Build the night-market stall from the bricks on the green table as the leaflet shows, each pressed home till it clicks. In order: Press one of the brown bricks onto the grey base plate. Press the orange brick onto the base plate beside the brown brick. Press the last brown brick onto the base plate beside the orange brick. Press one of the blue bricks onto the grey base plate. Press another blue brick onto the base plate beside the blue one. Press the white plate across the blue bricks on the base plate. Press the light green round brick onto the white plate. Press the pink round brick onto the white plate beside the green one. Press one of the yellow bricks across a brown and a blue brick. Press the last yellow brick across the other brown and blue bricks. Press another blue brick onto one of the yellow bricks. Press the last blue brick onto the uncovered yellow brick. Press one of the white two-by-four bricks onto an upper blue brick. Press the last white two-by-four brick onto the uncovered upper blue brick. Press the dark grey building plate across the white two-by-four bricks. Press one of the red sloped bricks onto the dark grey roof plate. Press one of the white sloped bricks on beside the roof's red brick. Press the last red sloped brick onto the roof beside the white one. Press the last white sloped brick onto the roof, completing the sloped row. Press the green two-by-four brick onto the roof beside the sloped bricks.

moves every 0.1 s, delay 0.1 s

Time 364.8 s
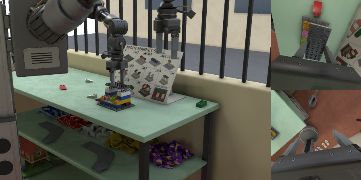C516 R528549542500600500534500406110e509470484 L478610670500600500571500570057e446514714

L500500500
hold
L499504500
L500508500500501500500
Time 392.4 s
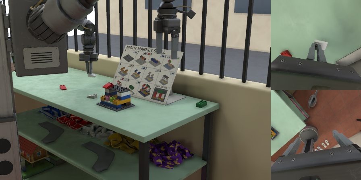C516 R528549541500600500534500406110e509470484 L431617767500600501597500477009e387519733

L519489457499527501500
L519489457499527500500
L519489457499526500500
L519489458499526500500e508491500
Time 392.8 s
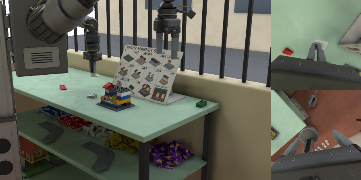C516 R529549541500600500534500406110e509470484 L439612749500600501581500441009e387517733

L520489458499527500500
L520489458500527500500
L519490457500526500500
L518490458499526500500
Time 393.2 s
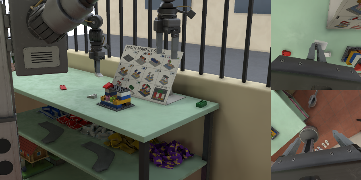C516 R529549541500600500534500406110e509470484 L446608733500600501556501417009e391515733

L519489458499527500500
L519489458499526500500e529489496
L519489457500526500500
L519488458500527500500
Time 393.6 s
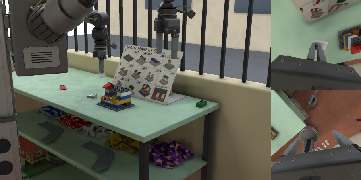C516 R528549541500600500534500406110e509470484 L454603716500600500520500402009e401511732

L519489458499527501500
L519490458499527501500
L519491458500526500500e539489487
L519492457500526500500e539487485
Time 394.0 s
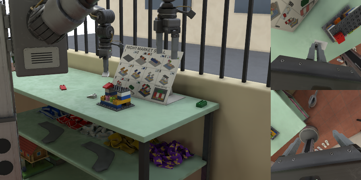C516 R529549541500600500534500406110e509470484 L463599698499600500480500402009e416507728

L519493457499527500500e540490482
L519497459499526500500e539495481
L517503462500524500500e538499480
L513510471500518500500e531503482
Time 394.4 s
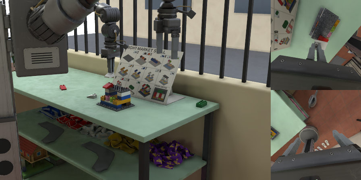C516 R529549541500600500534500406110e509470484 L472596678500600500441500420009e438503719

L508516483499511500500
L503515493499505500500
L500508498
hold
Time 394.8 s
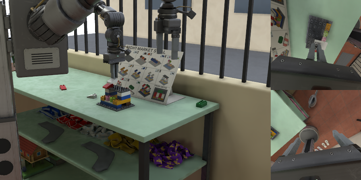C516 R529549541500600500534500406110e509470484 L475601671499600500429499429009e443506716

L500500500
hold
L500503500
L499509501
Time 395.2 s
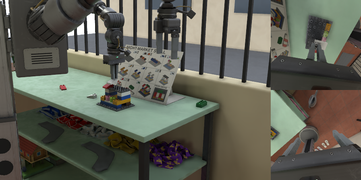C516 R529549541500600500534500406110e509470484 L475602671500600500429500429009e443506716

L498512502500499500500
L498512502
L499509501
L500506500
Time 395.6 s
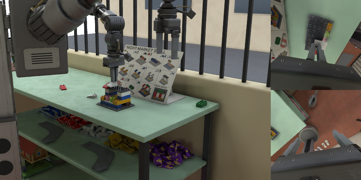C516 R529549541500600500534500406110e509470484 L474606672499600500430499429009e444510716

L500504500
L500504500
L500506500
L499509500
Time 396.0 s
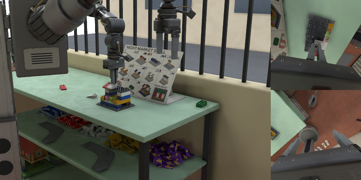C516 R529549541500600500534500406110e509470484 L474609672499600500430500429009e444511716

L499513500
L499514500500500500500
L499515501
L499516501
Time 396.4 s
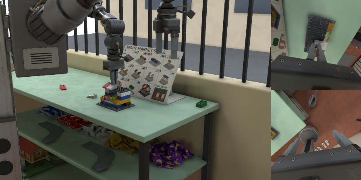C516 R528549541500600500534500406110e509470484 L474610672501600501430501429009e444512716

L499512501
L499505501
L499501501
hold
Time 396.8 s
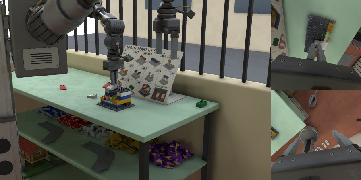C516 R528549541500600500534500406110e509470484 L474610672500600500430500429009e444512716

L500500500
hold
hold
hold
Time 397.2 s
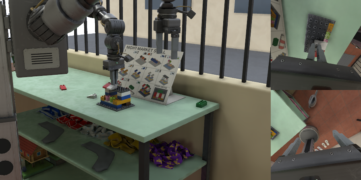C516 R529549541500600500534500406110e509470484 L474610672500600500430500429009e444512716

L500500500500500500513
hold
hold
hold
L498496501
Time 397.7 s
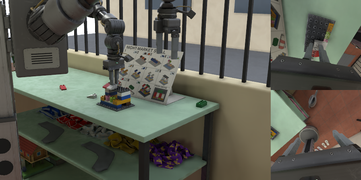C516 R529549541500600500534500406110e509470484 L474610672500600500430500429022e444512716

L496487503500498500500
L488482511500495500500
L476486523500490500500
L464494533500486500500e454496524
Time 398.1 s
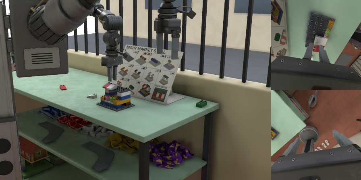C516 R529549541500600500534500406110e509470484 L471604675500600500434500425022e440510718

L458501539500483500500e445501525
L456507540500483500500e440507523
L457510540500483500500
L458510540500482500500
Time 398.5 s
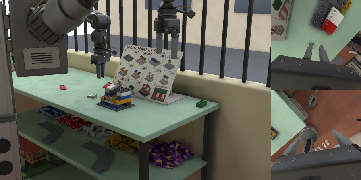C516 R528549542500600500534500406110e509470484 L453605691500600500453500412022e417510728

L457511540500482500500
L456511540501483500500
L455512540501482501500
L456511540500482501500
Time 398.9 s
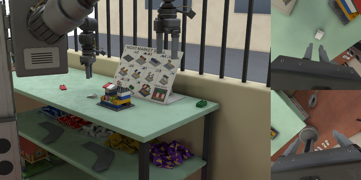C516 R529549541500600500534500406110e509470484 L435610708500600500478500402022e389516733

L457511540500483500500
L457511540501483500500
L457511540501482500500
L457511540500482500500
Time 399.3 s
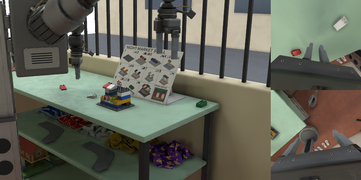C516 R528549541500600500534500406110e509470484 L416615725500600500504500400022e363522729

L457512540500483500500
L458513539501483500500
L460514537501483501500
L467516531501486500500
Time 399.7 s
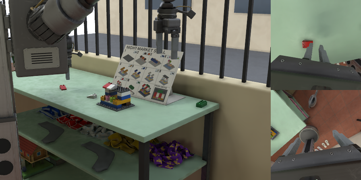C516 R528549541500600500534500406110e509470484 L396621744500600499533500405022e347524722

L478516522501491500500
L489513512501495500500
L497506504
hold
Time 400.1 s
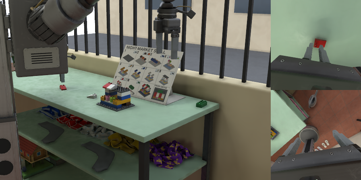C516 R528549541500600500534500406110e509470484 L390626750500600500541500409022e346524722

hold
hold
L499506498500498500500
L498513497500496500500
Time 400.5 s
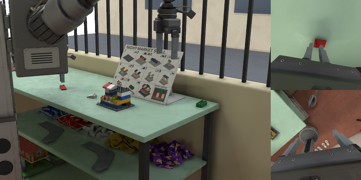C516 R528549541500600500534500406110e509470484 L389627750500600500542500409022e346524722

L499514498500496500500
L500511499
L500506499
hold
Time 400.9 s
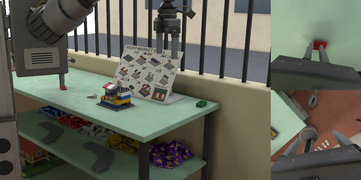C516 R529549541500600500534500406110e509470484 L389632749500600500545500411022e348524723

hold
hold
L500500500500500500478
hold
hold
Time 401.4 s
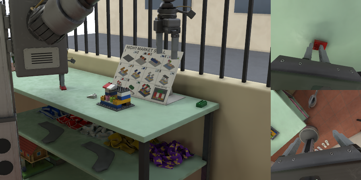C516 R529549541500600500534500406110e509470484 L389632749500600500545500411013e348524723

hold
hold
hold
L502494499500501500500
L504484496500502500500
